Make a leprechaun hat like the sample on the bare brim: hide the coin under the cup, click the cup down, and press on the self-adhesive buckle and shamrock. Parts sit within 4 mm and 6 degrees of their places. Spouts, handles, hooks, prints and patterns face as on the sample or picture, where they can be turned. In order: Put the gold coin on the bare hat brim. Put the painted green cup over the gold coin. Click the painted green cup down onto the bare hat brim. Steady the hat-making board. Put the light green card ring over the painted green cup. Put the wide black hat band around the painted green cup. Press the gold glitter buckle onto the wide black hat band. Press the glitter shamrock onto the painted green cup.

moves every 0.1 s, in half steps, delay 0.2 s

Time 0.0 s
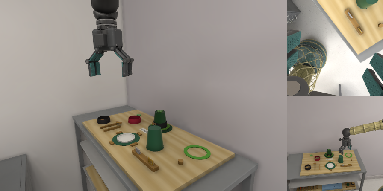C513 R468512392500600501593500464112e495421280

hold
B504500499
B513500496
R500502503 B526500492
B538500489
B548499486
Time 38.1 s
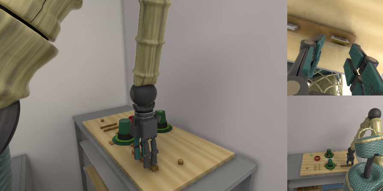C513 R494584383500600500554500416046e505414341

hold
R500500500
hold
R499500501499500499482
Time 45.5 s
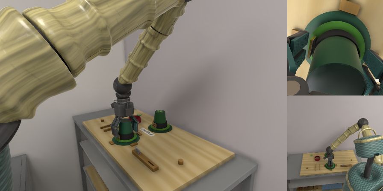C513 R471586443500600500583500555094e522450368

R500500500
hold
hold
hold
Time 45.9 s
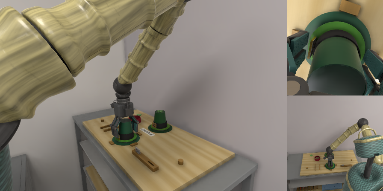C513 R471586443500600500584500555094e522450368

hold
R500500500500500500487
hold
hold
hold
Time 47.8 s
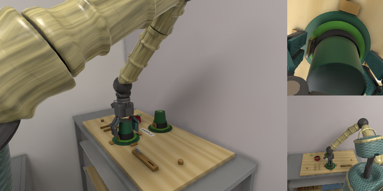C513 R471586443500600500584500555098e522450368

hold
hold
hold
hold
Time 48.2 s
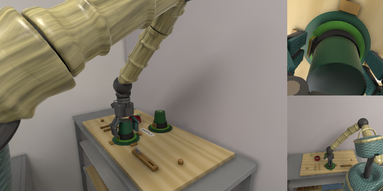C513 R471586443500600500584500555098e522450368

R497500500500500500482
hold
hold
R500500500
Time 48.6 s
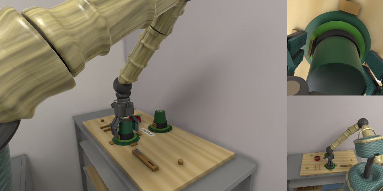C513 R471586443500600500584500555098e522450368

hold
hold
hold
hold
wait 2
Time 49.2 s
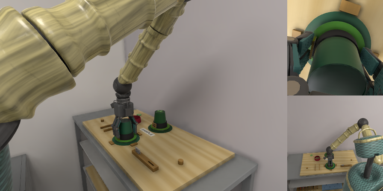C513 R471586443500600500584500555080e522450368

R500500500500500500517
hold
hold
hold
hold
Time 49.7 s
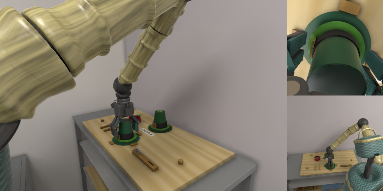C513 R471586443500600500584500555097e522450368

hold
R500474500
R500446500e501476473
R500420500e503466462
R499412504500504500500e500464462
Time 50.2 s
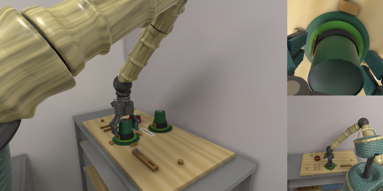C513 R471584443500600500584501555098e522449367

R502418535500518500500e488470483
R509438569499532499500e475484515
R511466599499544499500e464500546
R513486617500554500460e455512568
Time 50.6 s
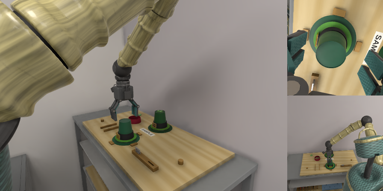C513 R472565447500600500588500547098e521441361

R516498623500562500460e447518576
R516500623500566500462e444524579
R518502624501570499500e441528579
R516502625501572499500e439534579
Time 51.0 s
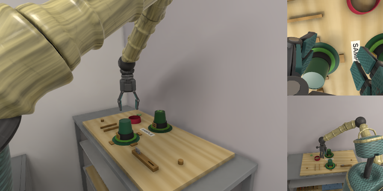C513 R475562472499600499600501507060e512443373

R516504623501572499500e436542580
R516506623501568499500e436552580
R516520617503562497500e439568579
R514538610503558497500e441584579
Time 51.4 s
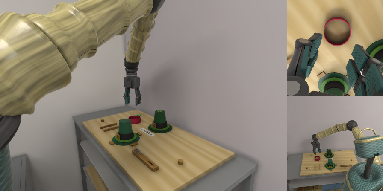C513 R479562498499600499590500456056e500451391

R512560594501548499500
R511568576501536499500
R507564551503522497500
R504550531503510497500
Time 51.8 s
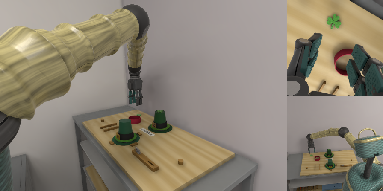C513 R482570521499600499566500425056e487469407

R502528513
hold
hold
R500500500
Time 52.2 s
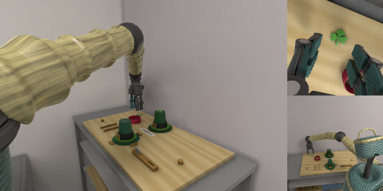C513 R483579526500600499560499420056e482481414

R503504503
R513516507
R522528512500500500493
R527540515
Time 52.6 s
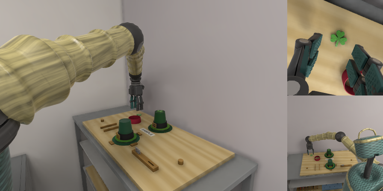C513 R484580527500600500560500420056e482482414

R524546515
R514538508
R503526503
hold
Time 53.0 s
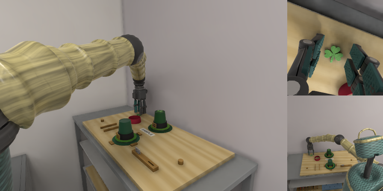C513 R489588530500600499560500420049e481491416

hold
R501502499
hold
R500500500500500500484
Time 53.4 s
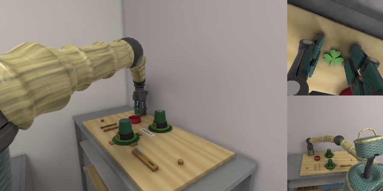C513 R489590530500600500560500420049e481494417

R500498500
hold
R500498500
R500498500500500500497
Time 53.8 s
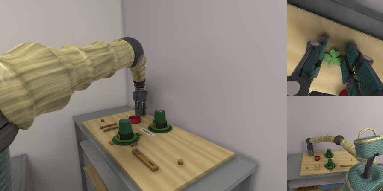C513 R489590530500600500560500420034e481493417

hold
hold
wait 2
R499474499
R498446493e514462488
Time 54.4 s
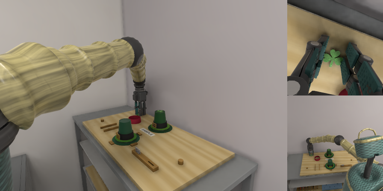C513 R489590530500600500560500420034e481493417

R496422472
R491418445
R489418421499502501500
R483426404499504501500
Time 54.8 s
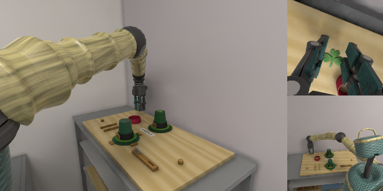C513 R489581527500600500560500420034e484485414

R482438394e536382424
R480450387499504501500e533394421
R480468382e529406423
R480482379497504500500e523418426
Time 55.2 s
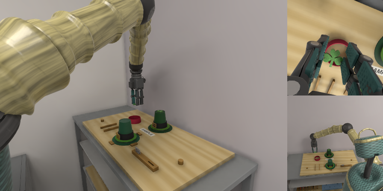C513 R485564505500600501559501419034e492458400

R480492376e519426427
R480498376497504500500e514434430
R480502376
R480506379
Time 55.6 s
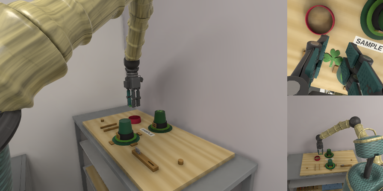C513 R481560480501600501557500418034e496438383

R481510386499502501500e507454443
R483512396e506462450
R486510418496502502500e502472463
R490508444e499482477
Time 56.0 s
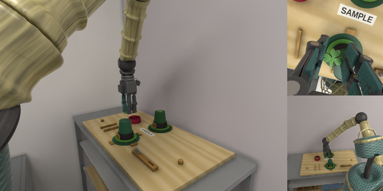C513 R476562455500600501555501417034e497426369

R494506472e500492489
R497504489e501498496
R500500497500500500500
hold
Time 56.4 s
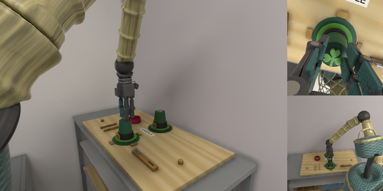C513 R474563445500600500555500416034e497421363

hold
R499510501
R501518501
R501518501
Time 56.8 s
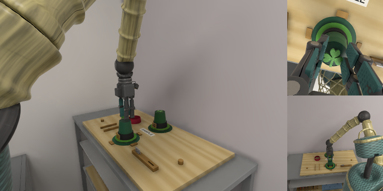C513 R474563444500600500555500416034e497421363

R500512500
R499508499
R499506499
R500506500
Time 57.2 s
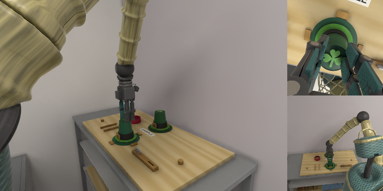C513 R475567445500600500555500416034e497423365

hold
hold
R500500500
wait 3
R500500500500500500512
hold
hold
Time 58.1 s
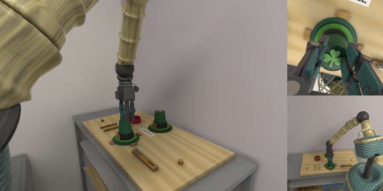C513 R475567445500600500555500416034e497423365

hold
hold
hold
R500478500
R494454497500500500540
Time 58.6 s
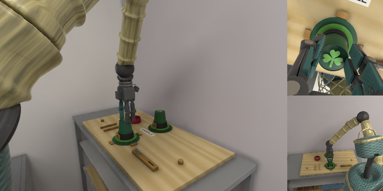C513 R475567445500600500555500416046e497423365

R480432486500500500540
R461426474500500500540e485458452
R437436459500500500538e472454454
R421452447e458454460
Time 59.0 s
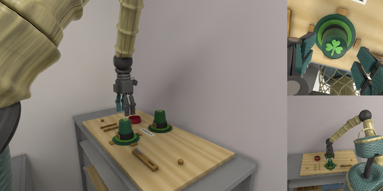C513 R472556443500600500555500416085e496418360

R412460442e452456463
R416462446e458462466
R434470457e468470473
R455480469e480482481
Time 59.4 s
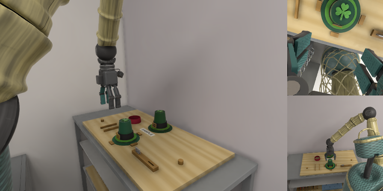C513 R455546432500600501555500416094e487408351

R476492485e491494492
hold
hold
hold
